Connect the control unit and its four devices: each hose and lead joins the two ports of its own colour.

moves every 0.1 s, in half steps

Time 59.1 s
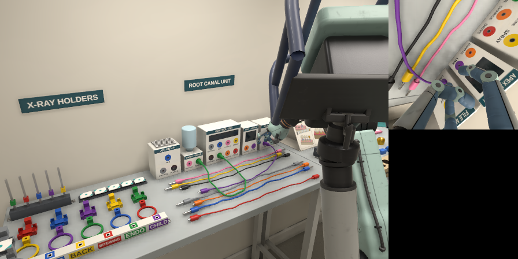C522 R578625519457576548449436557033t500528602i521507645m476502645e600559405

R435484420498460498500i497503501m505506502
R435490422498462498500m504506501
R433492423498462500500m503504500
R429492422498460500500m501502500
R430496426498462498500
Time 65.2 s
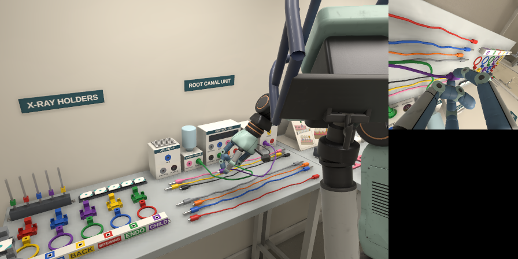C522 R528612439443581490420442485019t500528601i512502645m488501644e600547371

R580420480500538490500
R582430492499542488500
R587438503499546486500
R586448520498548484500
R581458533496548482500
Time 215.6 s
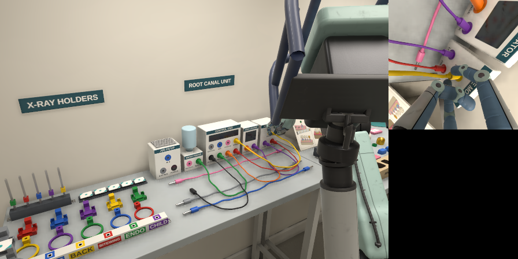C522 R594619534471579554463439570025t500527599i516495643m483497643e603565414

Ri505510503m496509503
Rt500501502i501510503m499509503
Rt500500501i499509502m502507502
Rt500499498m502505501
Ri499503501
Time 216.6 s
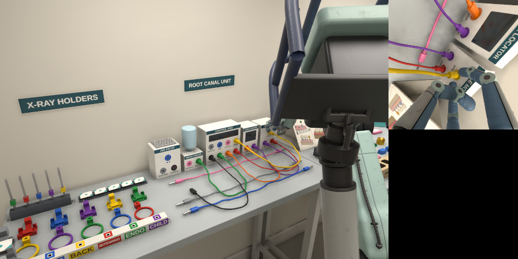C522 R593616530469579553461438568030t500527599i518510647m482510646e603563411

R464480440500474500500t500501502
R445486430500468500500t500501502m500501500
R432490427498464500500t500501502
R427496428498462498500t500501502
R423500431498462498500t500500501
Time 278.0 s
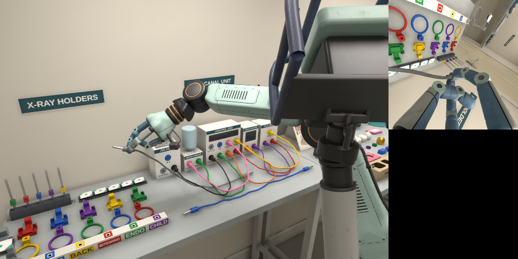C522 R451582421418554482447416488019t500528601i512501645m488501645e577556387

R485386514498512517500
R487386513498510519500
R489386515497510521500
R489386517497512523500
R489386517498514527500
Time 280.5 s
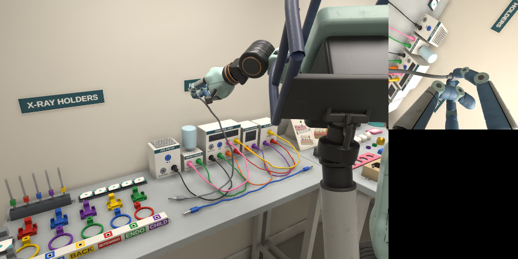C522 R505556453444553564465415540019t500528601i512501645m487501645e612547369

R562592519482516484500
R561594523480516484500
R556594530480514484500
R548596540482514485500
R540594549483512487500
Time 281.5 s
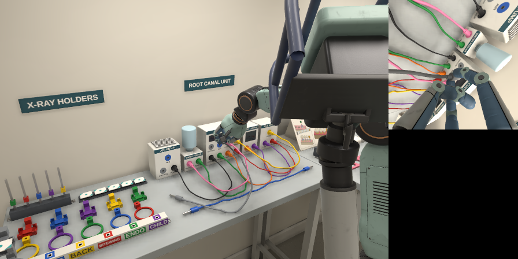C522 R527606477470579553461439569019t500528601i512501645m487501645e599548375

R502540536
R501524524498502498500
R501514512
R499508506
hold
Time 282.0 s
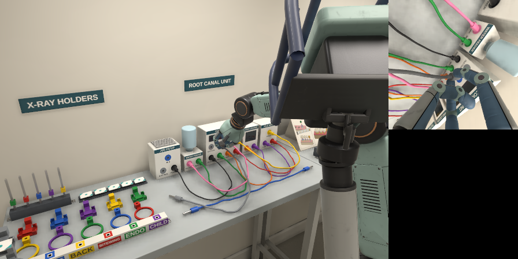C522 R527613483472581551462442571019t500528601i512501645m487501645e595549380

hold
hold
R493514504502502502500
R486526509505502503500
R485530514505500503500
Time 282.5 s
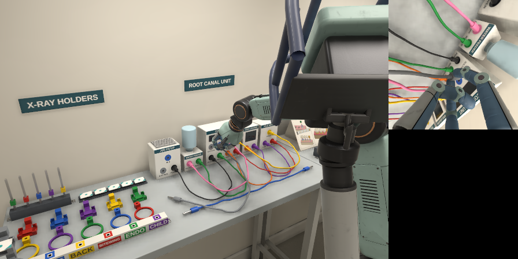C522 R526616484472580553463440571019t500528601i512501645m487501645e594550381

R487526513505500503500
R490518510
R494510508
R497504505
hold
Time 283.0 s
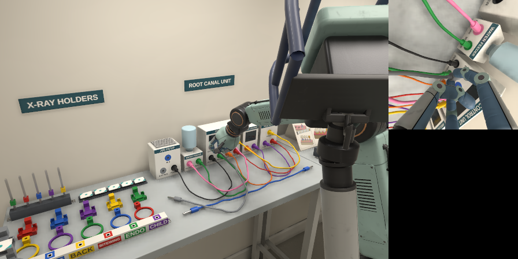C522 R524620486471578555463438569019t500528601i512501645m487501645e592551383

R500500500
hold
hold
R498500502
R497500505
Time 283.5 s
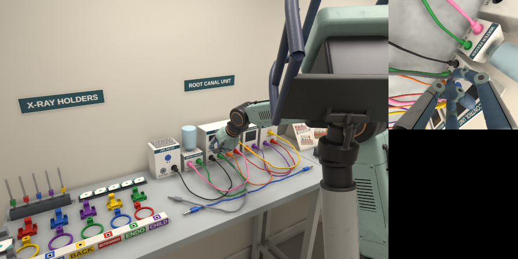C522 R523620487471578555464438569019t500528601i512501645m487501645e592551384

R497500507
R497498507
R496500509
R494500512
R492502512
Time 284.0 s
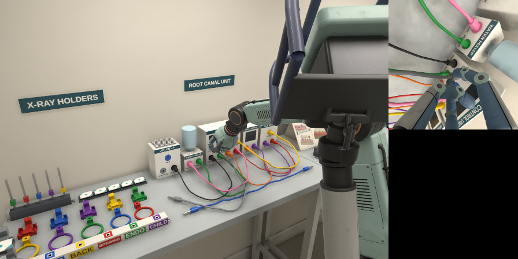C522 R522620489471578555464438569019t500528601i512501645m487501645e591552385

R492500512
hold
R497500505
hold
hold
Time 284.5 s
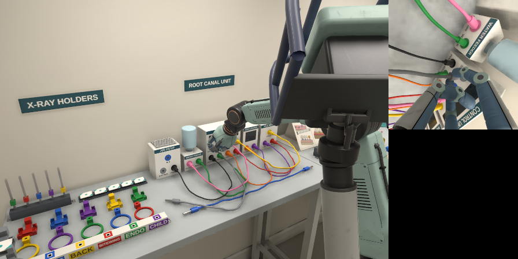C522 R522620490471579555463438570019t500528601i512499644m487499645e590552387

R496500509
R491500516
R490502521
R490502521
R493502514
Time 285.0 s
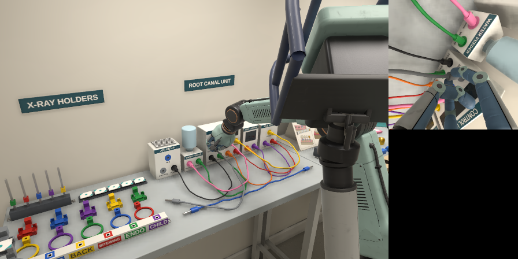C522 R520620493471579555463438570020t500528601i512496643m487496643e588554389

hold
R497504503
R500504498
hold
hold
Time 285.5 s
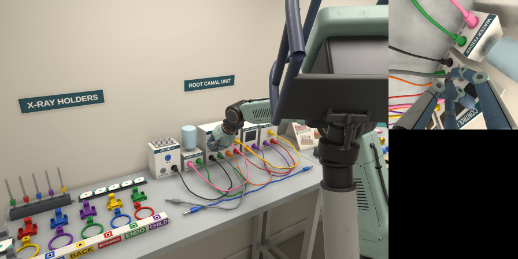C522 R521620493471578555463438569020t500528601i512497643m487496644e589553389

R498502502
hold
Rt500500501i501503499m499504499
Rt500500499i510505499m490505499
hold
Ri510505498m490505498
Rt500500501i505508502m495508502
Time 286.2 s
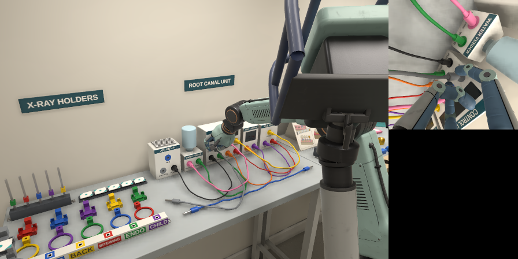C522 R520620493471578555463438569031t500528601i521501642m478501642e588554389

Ri500507503m501507503
Ri497506504m504506504
Rt500500501i496503503
Rm503502502
Ri498501501m502501501
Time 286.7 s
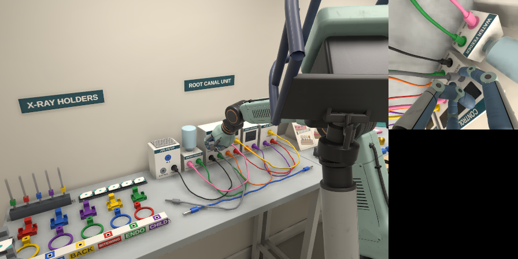C522 R520620493471578555463438569033t500528602i520510646m480510646e588553389

hold
hold
R503502493i499500500
R507504486
R514504478
R515504476
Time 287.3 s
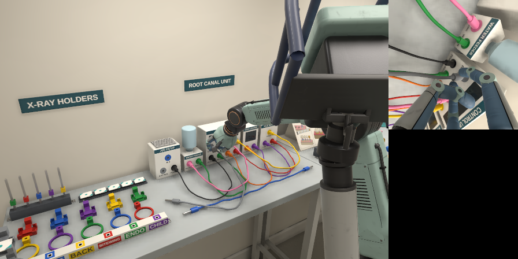C522 R522621489471578555464438569031t500528603i518510647m482510647e590552387

R512504481
R506504490
R502502498
hold
hold
hold
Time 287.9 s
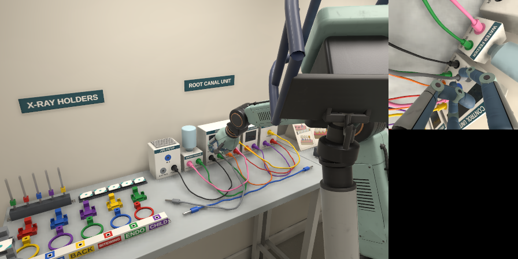C522 R523621487471578555464438569031t500528602i518510647m482510647e592551384

Ri493496499m508496499
hold
Ri492496499m508496499
Ri492495498m508495498
Ri491495497m509495497
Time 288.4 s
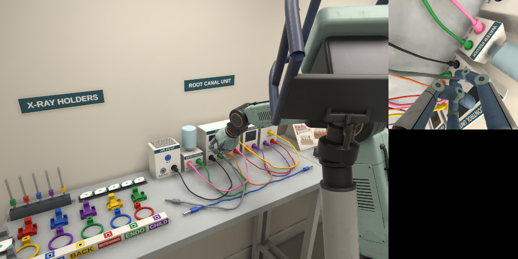C522 R523621488471578555464438569018t500528602i510505646m490506646e592551384

Ri491495496m509494496
Ri490496496m509495495
Rt500500498
Rt500499497i491497496
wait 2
R500498500498500498500
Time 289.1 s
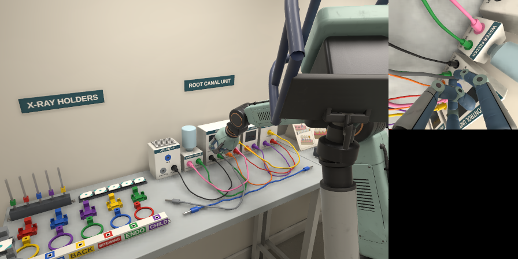C522 R523621488471578555464438569016t500527600i509504646m491504646e592551384

R497496503
R495496507
R494496510
R491498514
R490498519498498502500
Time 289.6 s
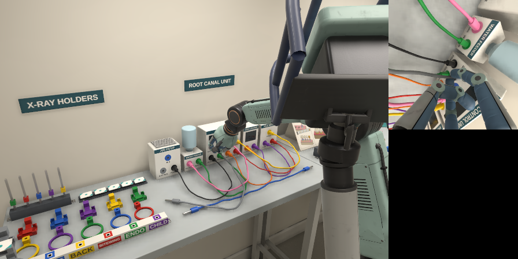C522 R522620489472579554463439570015t500527600i509497644m490498644e590552386

R490498521493498514500t500500499i492504498m509503497
R489498523490500521500i493507500m508506499
R487498525499500504500t500500499i494510501m507509500
R483498526513500483500i492509500m510508499
R480496529519500473500i494508500
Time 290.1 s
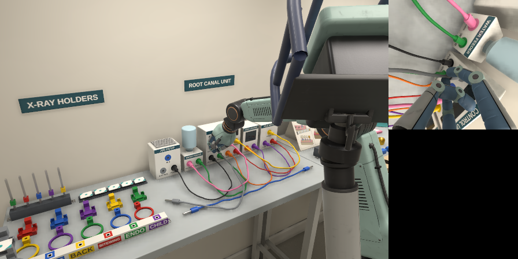C522 R521620492472580553462440570024t500527598i510487641m489488641e588554389

R478496531518500478500t500500501m507509500
R482500531505500497500
R487500525495500515500
R489500525495500515500
R490500521500500508500
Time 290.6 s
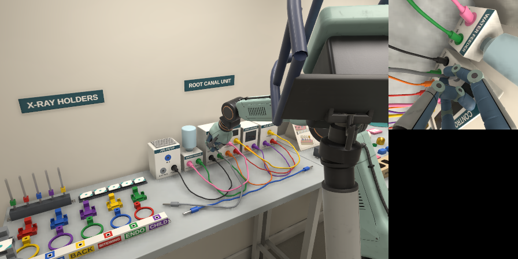C522 R519619496473580553461440570028t500527599i510483638m489485639e586556393

hold
hold
R497502503
R505502493
R503500493
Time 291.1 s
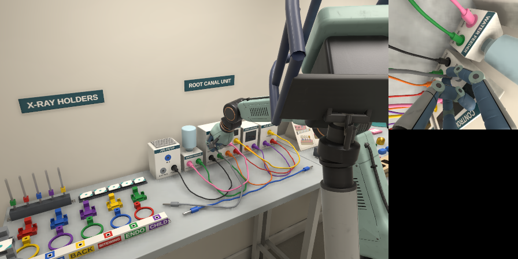C522 R520620494472580553462440570021t500527599i510489641m489491642e587555391

hold
R497498505t500501501
Ri493508500
Rt500501502i507504502m492504502
Rt500500501i506503500m494503500
Rt500499498i506503500
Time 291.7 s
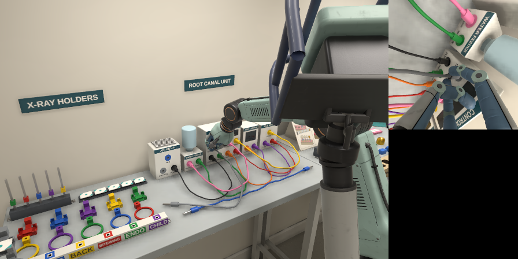C522 R519619495471579554462439570025t500528601i514492642m484494642e587554390

Ri505504500m495504500
Ri507505501m492505501
Ri506511504m495510504
Ri502512504m499511503
Rt500500501i499511503m502509503
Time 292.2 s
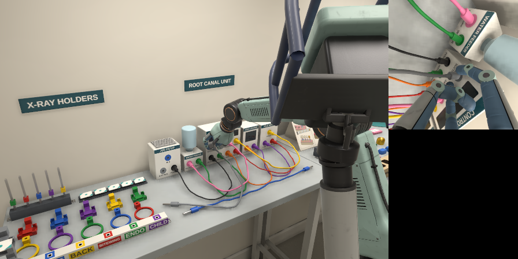C522 R519619495471579554463439570030t500527599i520504645m479505645e587554391

Rt500501501i498507501m503506501
Rt500501502i499504501
Rt500501502
Rt500500502
Ri499501500m500501500
R502498498t500500501
R501486487500498500500
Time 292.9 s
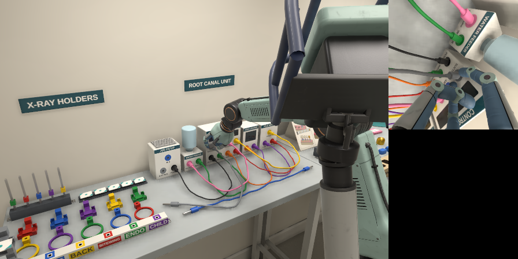C522 R519619494471579554462439570031t500528602i518510646m481510646e587554390

R500476473500496500500
R494472454500488500500
R484476438500478500500
R470486423498470500500
R463496416498466500500
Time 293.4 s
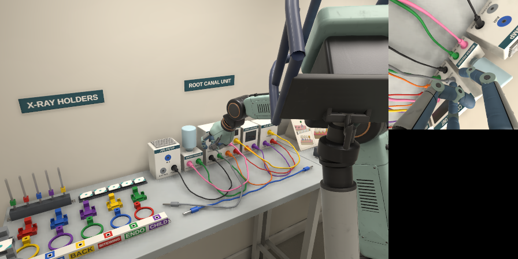C522 R516613481463579549453439563031t500528602i518511646m481511646e593551382

R458504411498464498500
R456508412498464498500
R454512414498464500500
R452516414498464500500
R453520418500466500500
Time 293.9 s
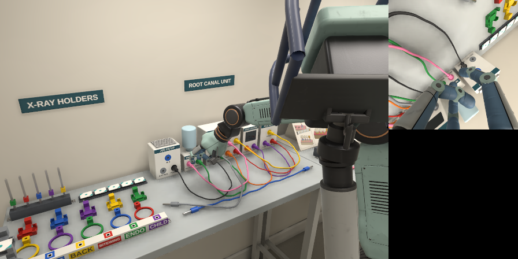C522 R503616456450580534434439545031t500528603i518511646m481511646e597548377

R451522419500466500500
R451526417498464500500
R451528421498464498500
R456532430498468498500
R462532439498472500500
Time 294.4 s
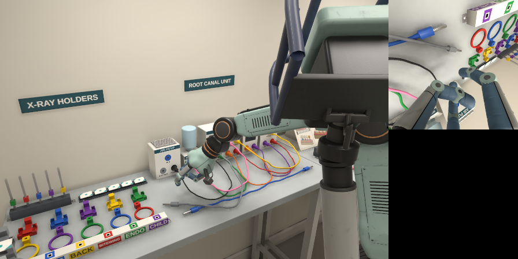C522 R488624433442580516422440520031t500528603i518511646m481511646e596549378

R472530455498480500500
R481528469498488500500
R490522484500494500500
R496514493
R500508498
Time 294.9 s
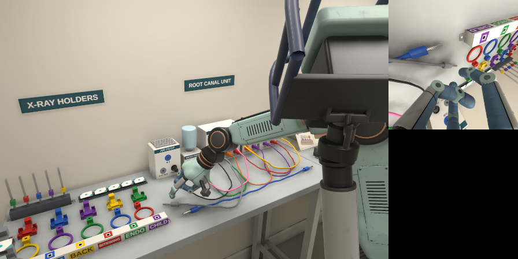C522 R485630427441580511421440514031t500528602i518511646m481511646e593550379

R500504500
hold
hold
hold
R500508502499498494500
R503516503497498488500
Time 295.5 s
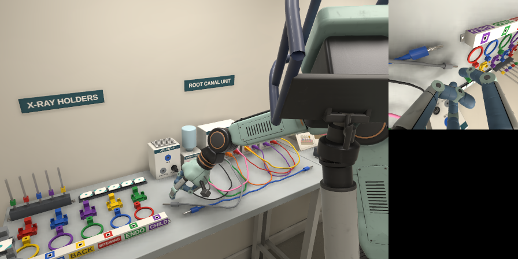C522 R485631427443581510420442514031t500528602i518511646m481511646e592550380

R503524503497498488500
R502530502498498490500
R502532500499498494500
R500528500
R500520500
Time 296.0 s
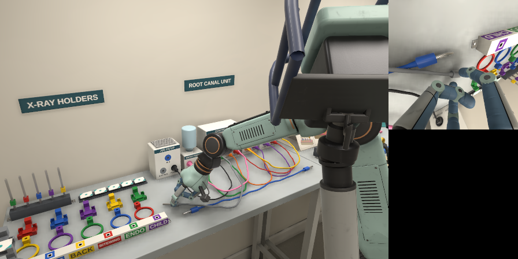C522 R485638427448585508416448513031t500528603i518511646m481511646e588551382

R500512500
R500506500
hold
hold
hold
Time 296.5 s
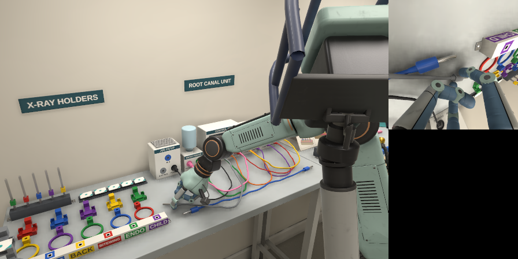C522 R485640427448585508416448513031t500528603i518511646m481511646e587552382

R500500500i491495500m508495500
Ri484491494m516491495
Ri483490493m516491494
Ri481490489m519491490
Ri479492487m520493488
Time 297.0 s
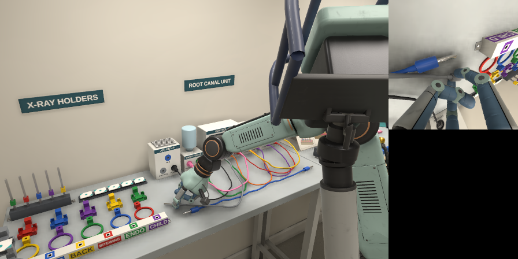C522 R485640427448585508416448513020t500528602i512502645m487502645e588552382

Ri480495488m520495489
hold
hold
Rt500500499
hold
hold
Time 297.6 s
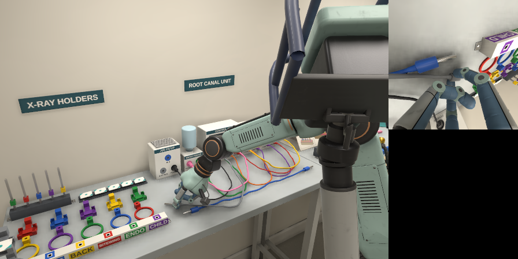C522 R485640427448585508416448513020t500528602i512501645m487502645e588552382

R500492502
R500478502500502498500
R498462509500508500500
R496454517500516502500
R494456528500528502500
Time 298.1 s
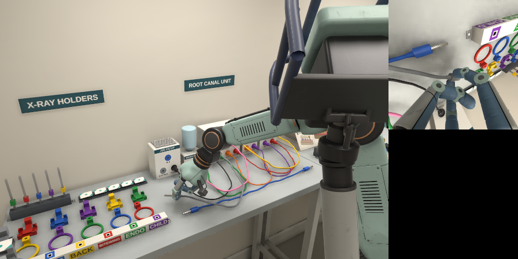C522 R485632430449585512417447521020t500528602i512501644m487501645e589551381

R492460537501542504500
R488470546503550505500
R485476551503556505500
R483486553503558505500
R483492553505558505500
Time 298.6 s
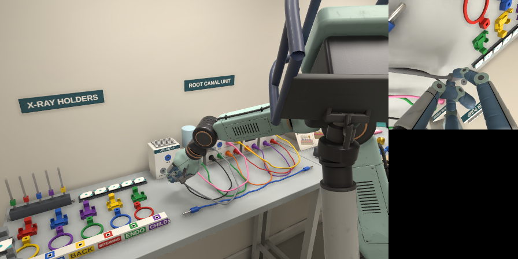C522 R482625444458583537438444555020t500528601i512501644m487501645e585552383

R482494549505552505500
R481498545505546503500
R486502538502536502500
R488506529502526502500
R493506522502514502500
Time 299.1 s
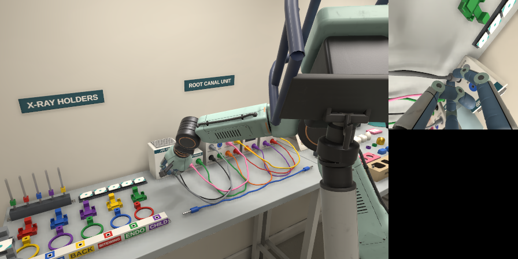C522 R478625454471581551460442571020t500528602i512501644m487501645e574557386

R495506513
R497502507
R498500502
hold
hold
R491516504500502500500
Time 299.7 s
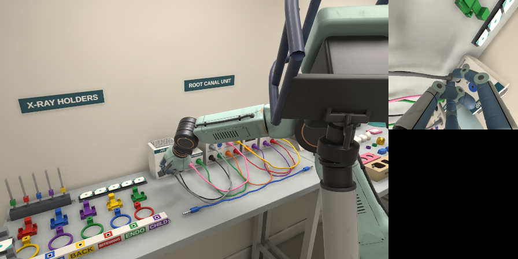C522 R477626456472581552462441571020t500528601i512501644m487501645e573558387

R484530510
R480534513502502500500
R484526512502504500500
R488518511
R494510508
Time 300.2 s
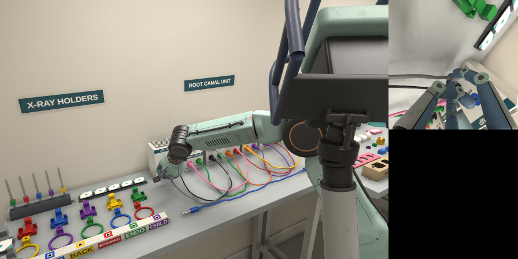C522 R473633459474581553463441572020t500528602i512501644m487501645e567562390

R497504505
hold
hold
R500500500
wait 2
R498500502
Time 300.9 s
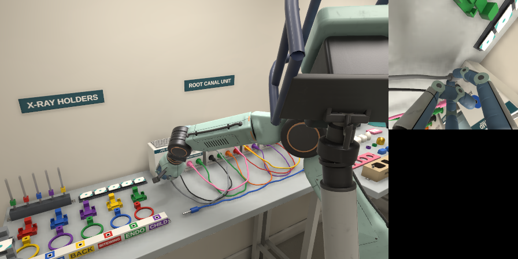C522 R473634460473580553463441572020t500528601i512501644m487501645e566562390

R499498504
R497500505
R497500507
R496500509
R494500512
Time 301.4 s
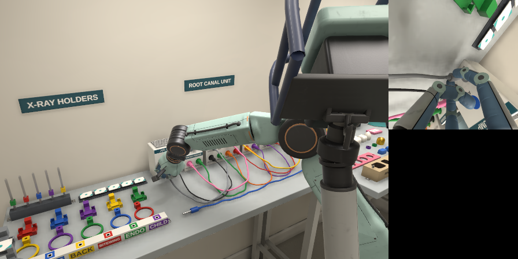C522 R472634461473581553463441572020t500528602i512501644m487501645e565563391

R494500512
R494500512
R496500509
hold
hold
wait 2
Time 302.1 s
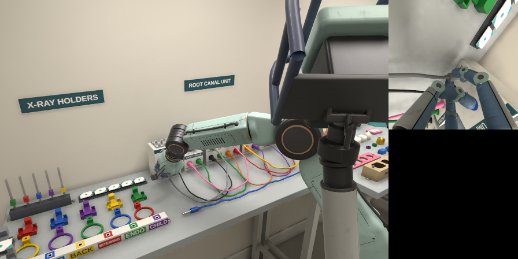C522 R471634463473580553463441572020t500528602i512499643m487499644e564564392

R494502510
R491502516
R490502521
R490502521
R491504516
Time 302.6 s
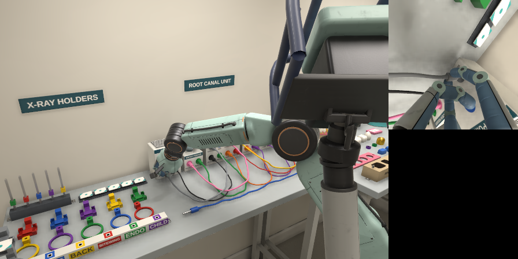C522 R470634466473581553463441572021t500528601i511495642m487495643e562566393

hold
R499504504
R502504500
hold
hold
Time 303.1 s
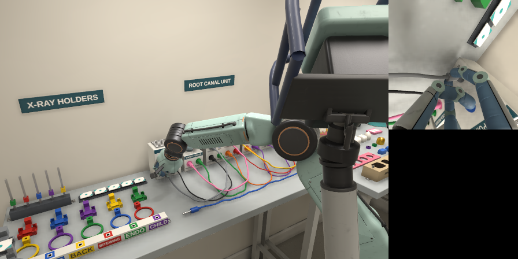C522 R470634466473580553463441572020t500528602i511496642m487496643e563566393

hold
hold
Rt500500499i501504499m501504498
Ri509506499m491506499
Ri509506499m491506499
Rt500500501i510505498m490505498
